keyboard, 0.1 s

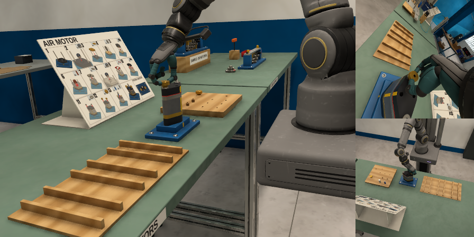R -45 174 872, 0 100 0, -75 1 -67, 11, tips 14 22 90, 15 55 91, 6 37 56. Base. Camera 306, -2 29 96, 100 5 0

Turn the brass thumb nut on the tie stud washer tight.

> e11 x11 middle 0 0 -2
